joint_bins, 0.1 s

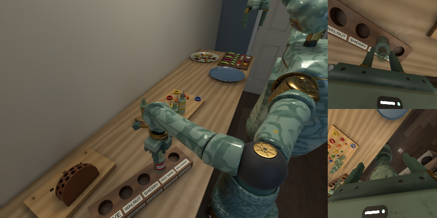R joints 164 57 -115 107 -106 149 -156, 310 -302 461, 0 0 -100, -56 -83 0, 110. L joints 111 88 -112 102 -122 101 -15, 378 512 127, 2 0 -100, 3 -100 0, 40. Torso joints 382. Base. Camera 131 814 653, 47 -64 -61, -82 -58 -2

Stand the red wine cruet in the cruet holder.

128 128 128 128 128 128 128 255 131 129 131 129 125 136 124 93 128 128 128 128
